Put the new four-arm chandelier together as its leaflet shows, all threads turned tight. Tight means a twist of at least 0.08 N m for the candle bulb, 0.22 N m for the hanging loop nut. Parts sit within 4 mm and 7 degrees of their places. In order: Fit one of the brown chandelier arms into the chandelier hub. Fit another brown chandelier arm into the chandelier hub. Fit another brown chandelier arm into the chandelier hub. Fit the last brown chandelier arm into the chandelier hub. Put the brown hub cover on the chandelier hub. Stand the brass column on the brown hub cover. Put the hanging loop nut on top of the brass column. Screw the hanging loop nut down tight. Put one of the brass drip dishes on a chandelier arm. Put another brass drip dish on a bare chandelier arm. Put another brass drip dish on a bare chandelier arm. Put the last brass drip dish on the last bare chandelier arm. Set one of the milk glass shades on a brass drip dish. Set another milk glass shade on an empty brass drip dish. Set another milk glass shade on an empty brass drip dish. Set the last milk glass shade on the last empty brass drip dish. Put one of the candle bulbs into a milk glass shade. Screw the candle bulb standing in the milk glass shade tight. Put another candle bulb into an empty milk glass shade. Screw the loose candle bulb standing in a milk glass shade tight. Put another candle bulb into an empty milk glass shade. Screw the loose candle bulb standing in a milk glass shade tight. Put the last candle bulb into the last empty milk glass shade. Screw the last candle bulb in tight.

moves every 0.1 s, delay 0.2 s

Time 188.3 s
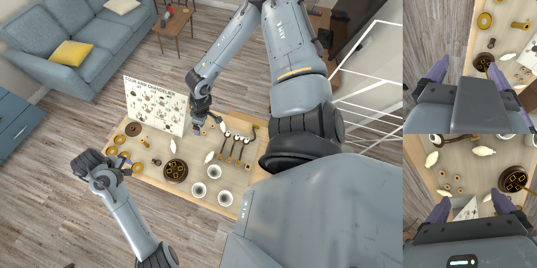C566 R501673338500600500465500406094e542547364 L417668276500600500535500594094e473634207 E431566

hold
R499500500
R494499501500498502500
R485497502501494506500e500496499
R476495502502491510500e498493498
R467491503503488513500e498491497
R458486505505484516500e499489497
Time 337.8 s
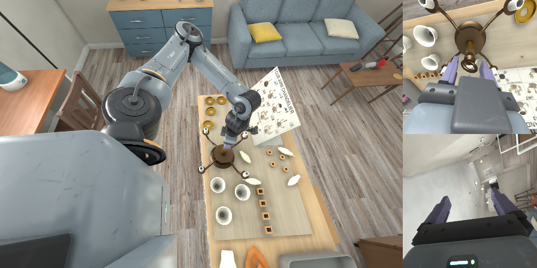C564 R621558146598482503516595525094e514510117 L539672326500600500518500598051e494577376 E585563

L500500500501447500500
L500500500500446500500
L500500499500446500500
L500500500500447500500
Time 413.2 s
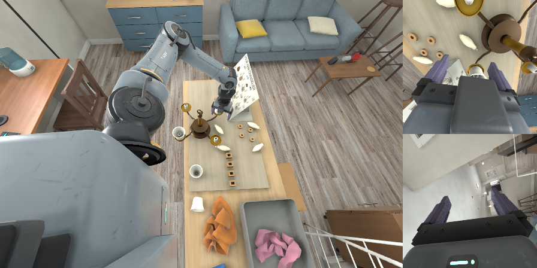C563 R617564145598482504516595526094e510517114 L530704377500600500411500546093e475585375 E585563

L490510449499537500500
L486509451500538499500
L480510451500538500500
L476509453500536500500
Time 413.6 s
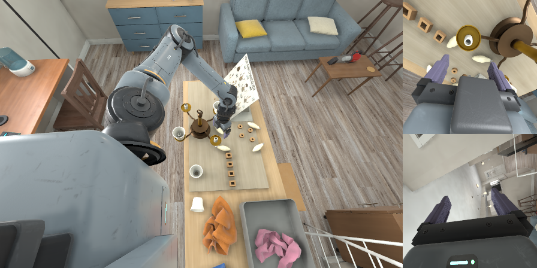C563 R617564145598482504516595526094e510517114 L528708353500600500449500586093e479587374 E585563

L471509455500535500500
L466510455499533500500
L464510455499530500500
L465510456500524500500e511516493
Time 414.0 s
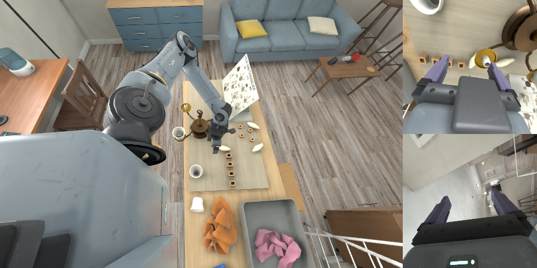C563 R617564145598482504516595526094e510517114 L518712332500600500504500600093e481591373 E585563

L466511458500517500500e513518492
L470511463500510500500
L473512469500504500500
L480514476
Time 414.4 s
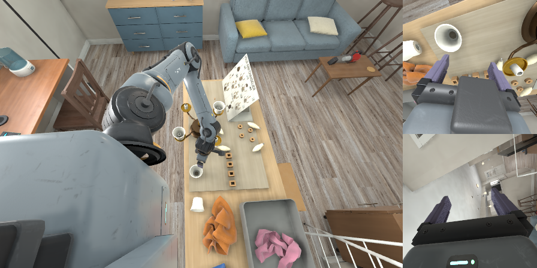C563 R617564145598482504516595526094e510517114 L502717313500600500540500591093e485599370 E585563

L486516484
L493511491
L498504497
hold
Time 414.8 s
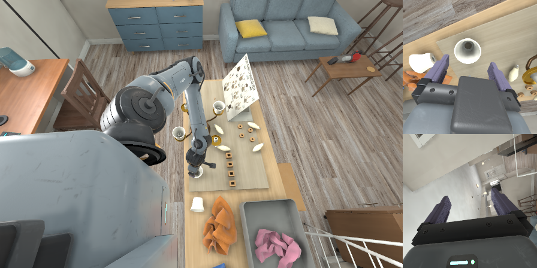C563 R617564145598482504516595526094e510517114 L493723302500600500544500590093e488607366 E585563

hold
L500513500
L500525500
L500529499500501500500
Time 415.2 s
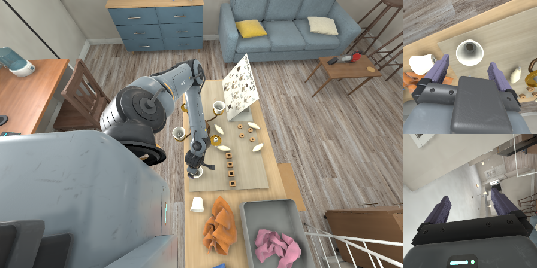C563 R617564145598482504516595526094e510517114 L492724301500600500544500590093e488609365 E585563

L500527500
L500522500
L500516500
L501509500
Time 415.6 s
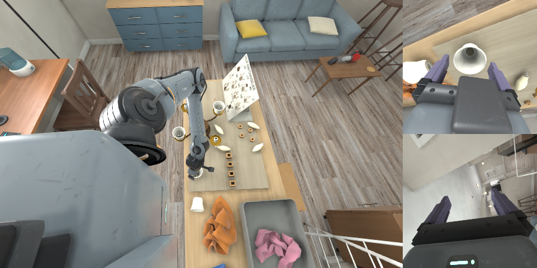C563 R617564145598482504516595526094e510517114 L492736301500600500544500590093e490615361 E585563

hold
hold
hold
L500500500500500500495
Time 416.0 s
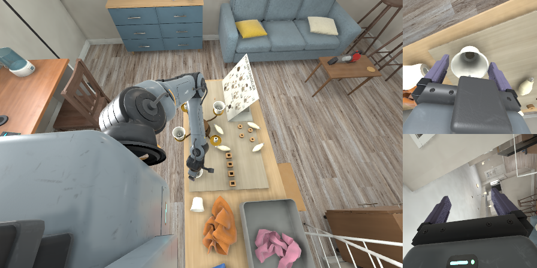C563 R617564145598482504516595526094e510517114 L493740301500600500544500590093e491618359 E585563

hold
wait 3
L500500500500500500495
hold
L500500500500500500495
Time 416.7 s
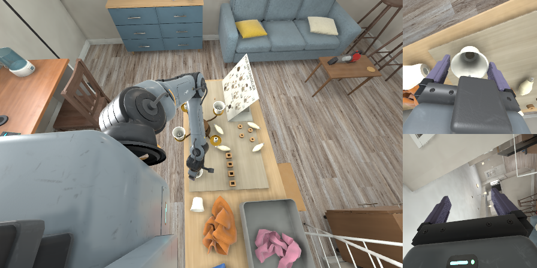C563 R617564145598482504516595526094e510517114 L493740301500600500544500590088e491617359 E585563

hold
L500500500500500500495
hold
L500500500500500500495
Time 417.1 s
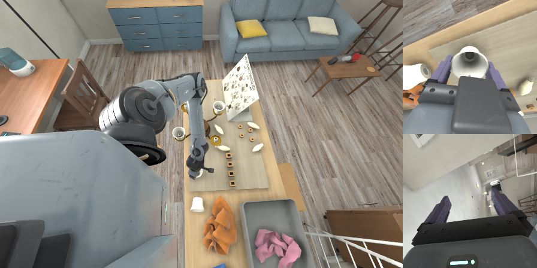C563 R617564145598482504516595526094e510517114 L493740301500600500544500590078e491617359 E585563

L500492500
L500477500
L500462503
L499451509e490468521
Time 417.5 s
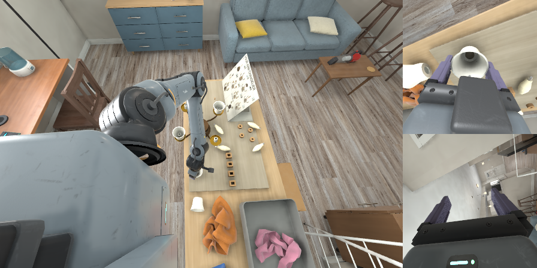C563 R617564145598482504516595526094e510517114 L492738301500600500544500590078e491617360 E585563

L496450520
L493458536500499500500
L491467548
L490473554500499500500
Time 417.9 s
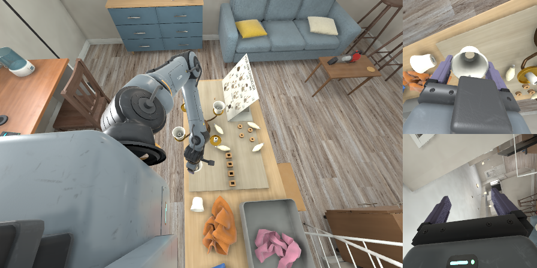C563 R617564145598482504516595526094e510516114 L492717307500600500544500590078e485603369 E585563

L490476556500499500500
L491477556500498500500
L491478557
L490481558500499500500
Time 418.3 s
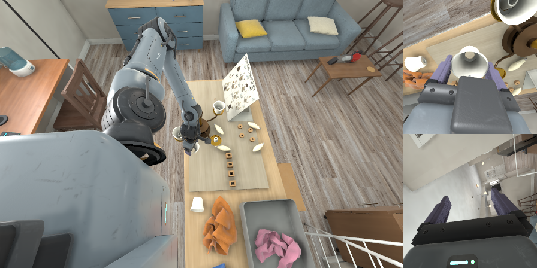C563 R617564145598482504516595526094e510516114 L487705331500600500543500591078e463581376 E585563

L490485558500498500500e467473493
L490489559e472482492
L490493560500499500500
L489498560500498500500
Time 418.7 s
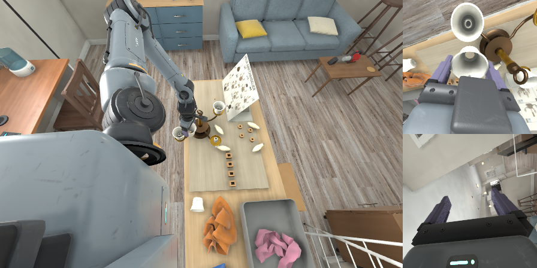C563 R617565145598482504516595526094e510517114 L483698356500600499540500592078e446566374 E585563

L490502560501498500500
L490505560
L491506558
L492506554501499500500e510512504
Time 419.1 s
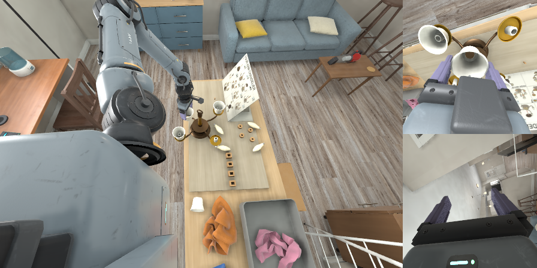C563 R617564145598482504516595526094e510516114 L478697383500600500538500592078e441562373 E585563

L492508548e511514504
L493509541
L494511532
L496513523
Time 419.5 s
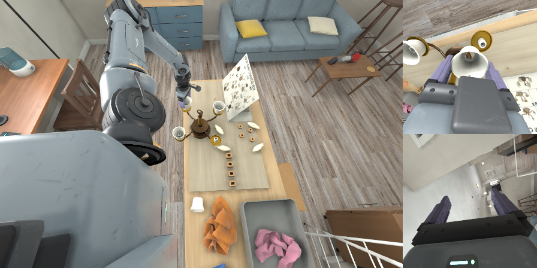C563 R617564145598482504516595526094e510516114 L474701406500600500537500593078e446566374 E585563

L498512513
L500505505
L499501501500500500500
hold
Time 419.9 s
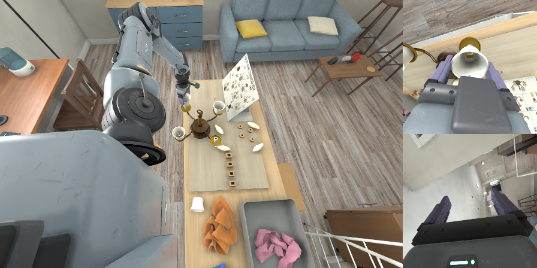C563 R617564145598482504516595526094e510516114 L473705414500600500538500593078e452572376 E585563

hold
L500501500
L500503500
L499505500
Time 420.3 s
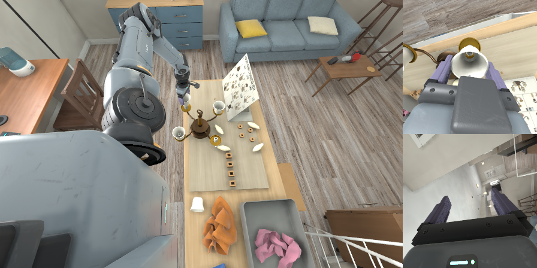C563 R617564145598482504516595526094e510516114 L472706414500600500538500593078e453572376 E585563

L499505500
L499505500
L500505500
L500505500
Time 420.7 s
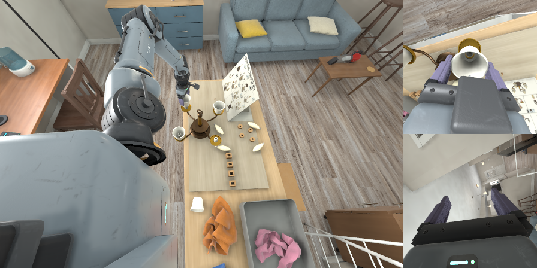C563 R617564145598482504516595526094e510516114 L472708414500600500538500593078e454574376 E585563

L500505500
L500505500
L500505500
L500506500
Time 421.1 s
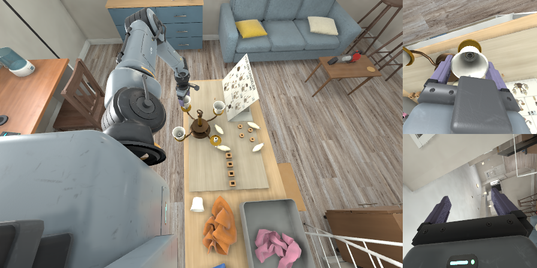C563 R617564145598482504516595526094e510516114 L472710414500600500538500593078e456575376 E585563

L500506500
L500505500
L500505500
L501505500
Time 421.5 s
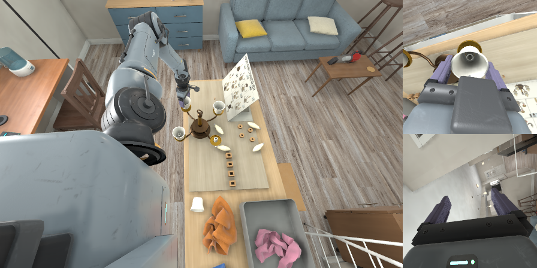C563 R617564145598482504516595526094e510516114 L472713414500600500538500593078e457577376 E585563

L500505500
L500505501
L500505500
L500505500
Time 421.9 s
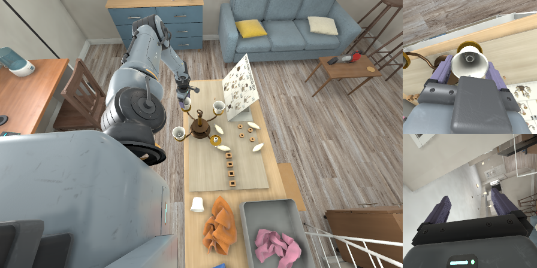C563 R617564145598482504516595526094e510516114 L472715414500600500538500593078e459579376 E585563

L499503500
hold
hold
L500500501500500500516
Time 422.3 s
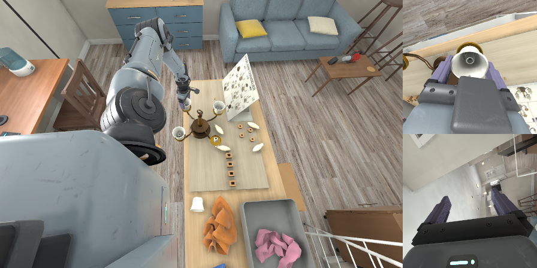C563 R617564145598482504516595526094e510516114 L472717414500600500538500593078e461581376 E585563

hold
L500500500
hold
hold
hold
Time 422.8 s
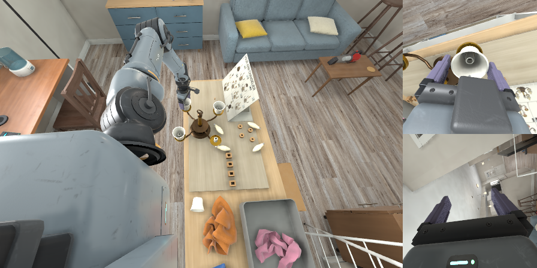C563 R617564145598482504516595526094e510516114 L472717414500600500538500593093e461581376 E585563

L501494500
L500479500
L500465494
L502460477499498500500
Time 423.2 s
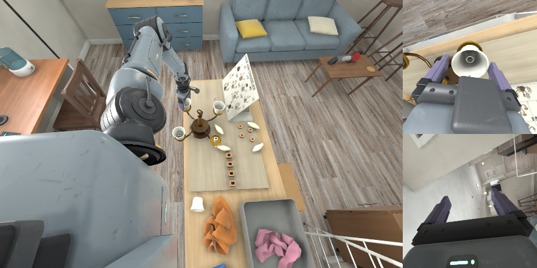C563 R617564145598482504516595526094e510516114 L472715414500600500538500593094e460580376 E585563

L506468459498496500500e464471493
L508486444497492500500
L509502435496487501500
L509508433495482501500
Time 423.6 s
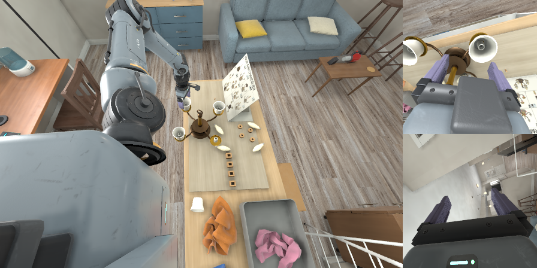C563 R617564145598482504516595526094e510516114 L474700402501600499533501594094e446567375 E585563

L508508434495479501500
L507507434494476502500e501507501
L508507434493474503500
L509507436493472504500
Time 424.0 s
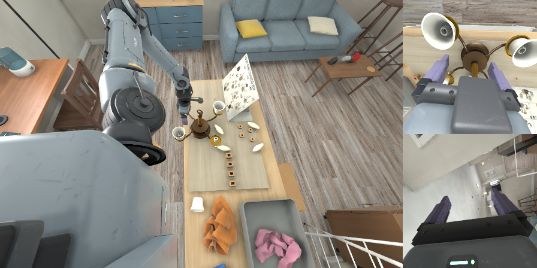C563 R617564145598482504516595526094e510516114 L478703373500600492505508600094e444566374 E585563

L508507437492471505500
L508507437492470506500
L508506437493469507500
L508506438493470507500
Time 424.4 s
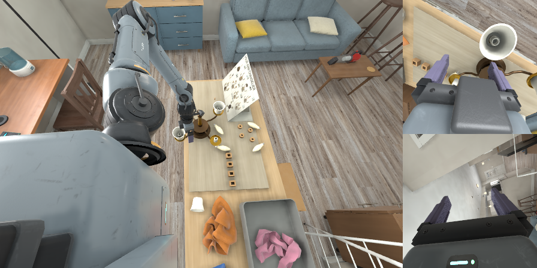C563 R617564145598482504516595526094e510517114 L482706344499598481462517591094e449571375 E585563

L508506438493470508500
L508506437493471509500
L509506436493472510500
L509506436493474510500
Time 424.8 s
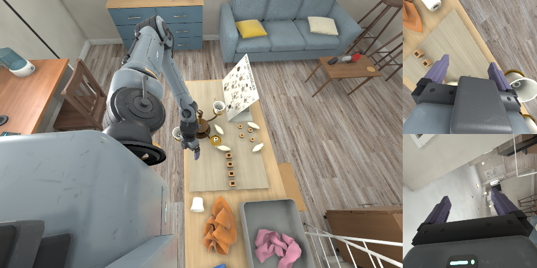C563 R617564145598482504516595526094e510517114 L485709317499596471424518562094e461580376 E585563

L508506436494476510500
L508506435495478509500e538539482
L509507435495481508500e539540477
L508507436496485507500e537540472
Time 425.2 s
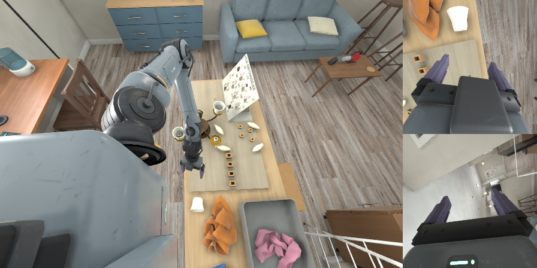C563 R617564145598482504516595526094e510517114 L489712288498592461404509527094e477595373 E585563

L508507438497489505500e533539468
L507509444498493503500e529536466
L506511453499497502500
L505515464500499501500
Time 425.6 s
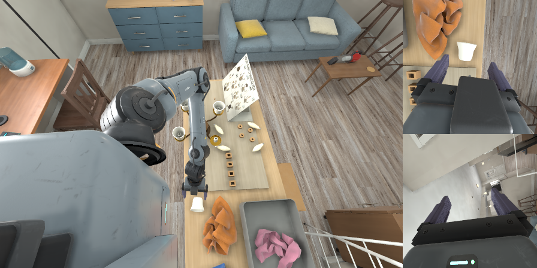C563 R617564145598482504516595526094e510517114 L493715260498590455400501506094e494613361 E585563

L504515475
L501509489
hold
hold
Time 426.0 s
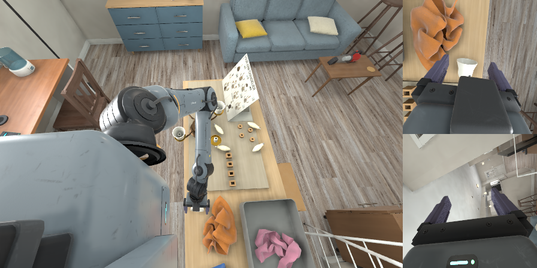C563 R617564145598482504516595526094e510516114 L495721246498589455400500504094e502625348 E585563

hold
R500502500 L500501500
R500508500e500508500 L500507500e500507500
R500515500e499516500 L500516500e500516500
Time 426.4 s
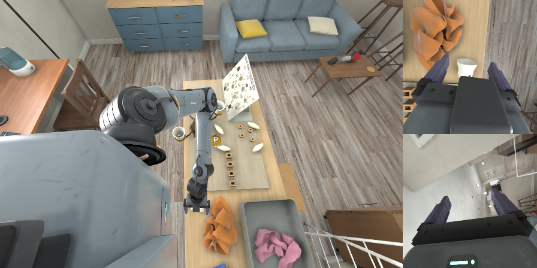C563 R617564145598482504516595526094e510516114 L495721246498589455400500504094e502625347 E585563

R500521500e500521500 L500521500e500521500
R500521500e501522500 L500521500e500521500
R500518500e498519501 L500518500e500519501
R500511500e498511501 L500511500e500512501
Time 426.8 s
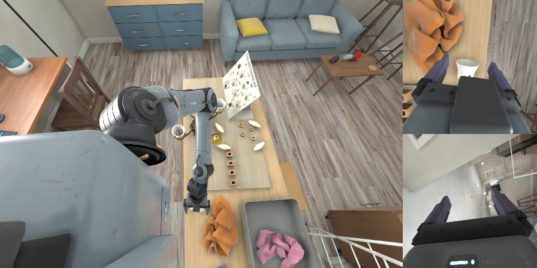C564 R619559146598482504516595526094e512510115 L497716247498589455400500504094e504618348 E585563

Le500504500
hold
L500501500
hold
